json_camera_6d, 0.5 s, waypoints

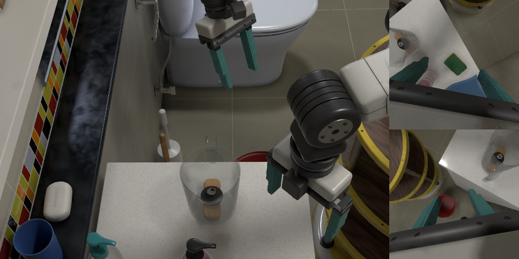R 94 -118 1095, 27 76 59, -77 54 -34, 63. L 177 129 865, 6 60 80, 68 56 -47, 110. Camera 1892, -6 -60 -80
{"right": {"position": [0.094, -0.118, 1.095], "rotation": [0.582, 0.356, -0.731, -0.765, 0.544, -0.345], "gripper": 0.063}, "left": {"position": [0.177, 0.129, 0.865], "rotation": [0.729, -0.575, 0.370, 0.681, 0.561, -0.471], "gripper": 0.110}}

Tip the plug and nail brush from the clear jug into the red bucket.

{"right": {"position": [0.050, -0.052, 1.081], "rotation": [0.091, 0.390, -0.916, -0.989, 0.145, -0.037], "gripper": 0.060}, "left": {"position": [0.177, 0.129, 0.865], "rotation": [0.729, -0.575, 0.371, 0.681, 0.561, -0.470], "gripper": 0.110}}
